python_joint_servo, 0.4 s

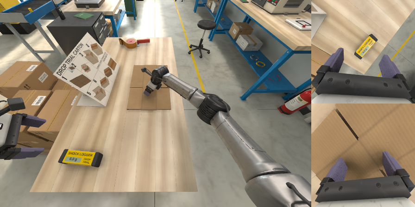R joints 65 22 -60 52 -113 67 -18, 737 -195 32, 32 27 -91, 65 -76 0, 94. L joints 64 55 -41 109 -80 100 -34, 480 274 263, 2 -42 -91, -100 -6 0, 94. Torso joints 279. Base. Head -22 55. Camera 227 -27 617, 53 -22 -82, -38 -93 0
right.servo_j([1.142, 0.380, -1.051, 0.901, -1.964, 1.163, -0.317])
right.gripper.move(0.094)
left.servo_j([1.123, 0.963, -0.716, 1.909, -1.389, 1.750, -0.597])
left.gripper.move(0.094)
torso.move(0.279)
base.move(0.000, 0.000, 0.000)
head.move(-0.388, 0.961)

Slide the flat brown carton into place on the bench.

right.servo_j([1.129, 0.380, -1.051, 0.897, -1.963, 1.146, -0.323])
left.servo_j([1.121, 0.965, -0.714, 1.910, -1.387, 1.748, -0.592])
